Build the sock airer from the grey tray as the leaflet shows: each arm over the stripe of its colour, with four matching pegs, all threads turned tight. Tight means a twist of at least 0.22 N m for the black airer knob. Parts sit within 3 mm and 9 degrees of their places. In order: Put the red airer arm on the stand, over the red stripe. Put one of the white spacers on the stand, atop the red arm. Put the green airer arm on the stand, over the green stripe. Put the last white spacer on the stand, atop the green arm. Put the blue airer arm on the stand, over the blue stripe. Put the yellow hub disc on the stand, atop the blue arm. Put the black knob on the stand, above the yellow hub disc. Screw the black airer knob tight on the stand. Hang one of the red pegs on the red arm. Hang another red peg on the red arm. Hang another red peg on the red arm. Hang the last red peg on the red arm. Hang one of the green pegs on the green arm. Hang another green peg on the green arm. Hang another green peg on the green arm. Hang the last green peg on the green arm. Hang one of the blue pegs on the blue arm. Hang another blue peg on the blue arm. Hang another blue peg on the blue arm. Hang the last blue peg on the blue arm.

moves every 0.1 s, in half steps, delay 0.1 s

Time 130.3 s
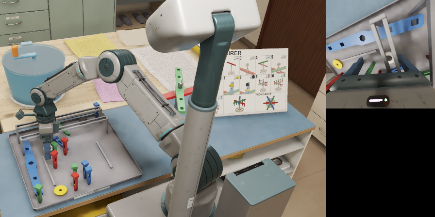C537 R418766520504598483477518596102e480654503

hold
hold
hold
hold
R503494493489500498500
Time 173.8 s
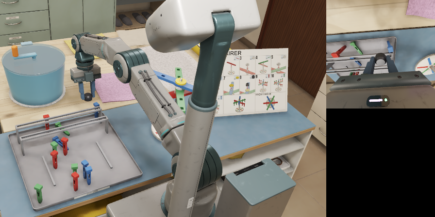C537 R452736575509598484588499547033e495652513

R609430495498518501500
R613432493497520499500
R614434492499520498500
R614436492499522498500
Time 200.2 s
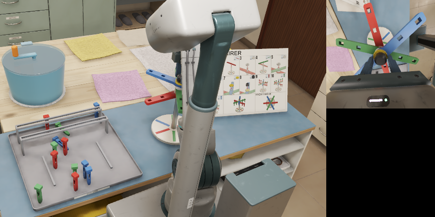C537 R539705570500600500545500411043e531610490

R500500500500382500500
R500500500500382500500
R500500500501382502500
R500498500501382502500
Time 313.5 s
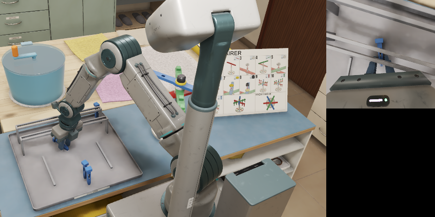C537 R431768532481597515565501576022e484638495

hold
hold
R500500500500500500478
hold
hold
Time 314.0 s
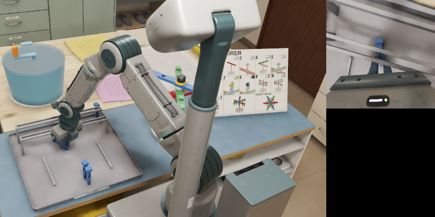C537 R431768532481597515565501576012e484638495

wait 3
R507490496
R512482490
R519478485
R523480480
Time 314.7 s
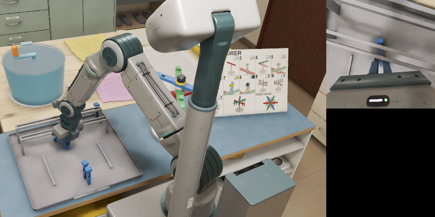C537 R433765530481597515565501576012e485635493

R525480479
R526480478
R528480477
R526480478
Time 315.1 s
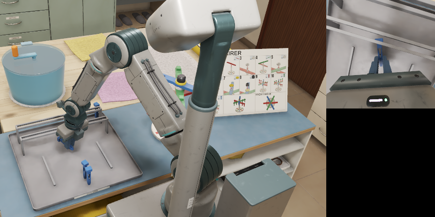C537 R438761525481597515565501576012e488629490

R523478480
R521476484
R512470490
R504464495
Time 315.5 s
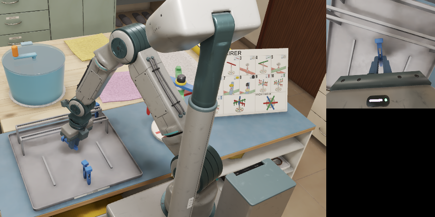C537 R442757522481597515565501576012e491625487

R501460497
R502458499
R502458499
R500460500497498499500
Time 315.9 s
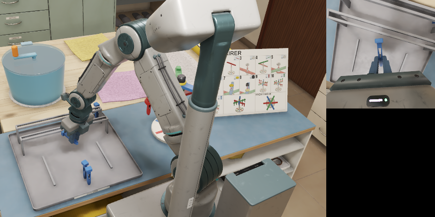C537 R442749522481597515565501576012e495620484

R500468500499492498500
R502476499500484500500
R504486495500468500500
R503496493500450500500
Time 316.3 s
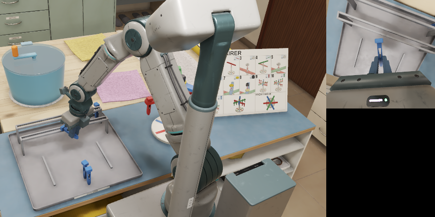C537 R442742521480597512555501583012e502616485

R501518494500434500500
R497538495500426500500
R491564497500424500500
R486580500502426499500e501574583
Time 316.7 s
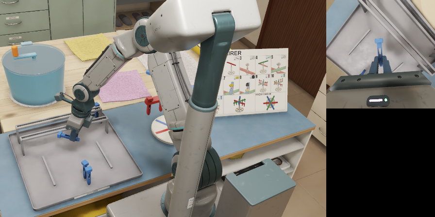C537 R442750520478597501508501600012e506623498

R484574501502428499500
R486552500503434501500
R490526499503446501500
R494508499500460500500
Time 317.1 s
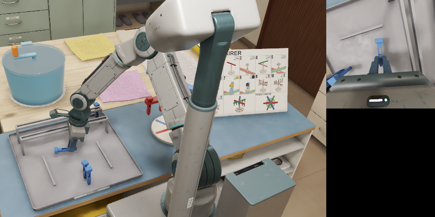C537 R439761520480598492462499593012e507637510

R497500499500478500500
R498500501500492500500
R499500498
hold
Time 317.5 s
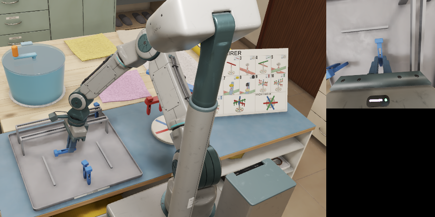C537 R438762520481598490453500588012e508639512

hold
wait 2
R500512500499500503500
R500524500
R500532500
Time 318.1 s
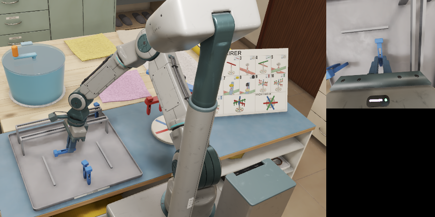C537 R439763520480597490453499588012e508640513

R500528500498500501500
R501520502
R501510502
hold
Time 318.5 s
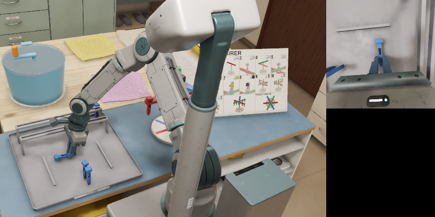C537 R439768520479597489453500588012e507643515

hold
hold
hold
R500500500500500500510
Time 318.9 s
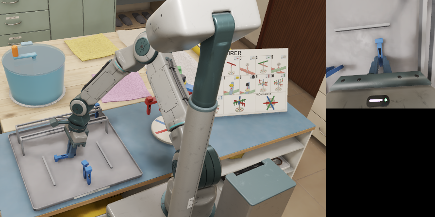C537 R438768520479597489453500588012e506643515

R500500500500500500509
hold
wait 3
R500492500502500499500
R500484500502500496500
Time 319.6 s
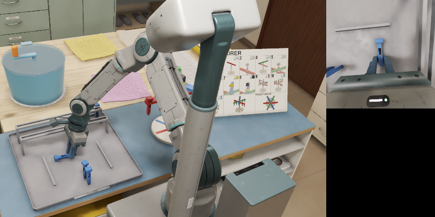C537 R438768520479597489453500588021e506643514

R501478497505502492500
R501474497507504486500
R497468495512506475500
R494466494516506466510
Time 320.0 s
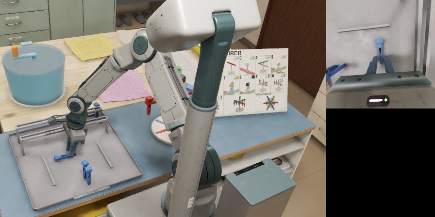C537 R439764519484598492454500589021e504639510

R481472486521504455500
R467480483527502446500
R453490476530498440500
R445496474532494439500
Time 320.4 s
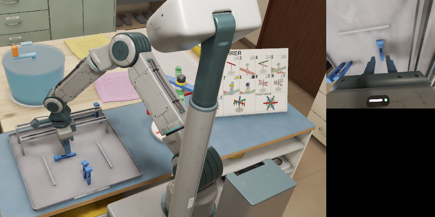C537 R434758517519598509457500590031e480640493

R445502474528494444500
R450504475526496452500
R460504479519498464500
R470504484514498477500
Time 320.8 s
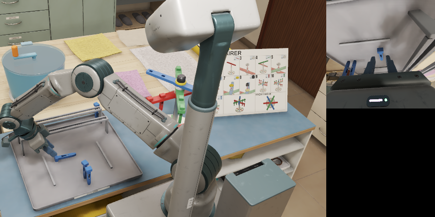C537 R423758512552581527454500589031e460660479

R485504491507500488500
R495502496
R497500499
hold
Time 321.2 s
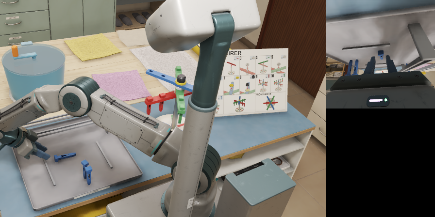C537 R420759510558575531453499588031e458665476

hold
hold
hold
R510516505499498498500
R520530508
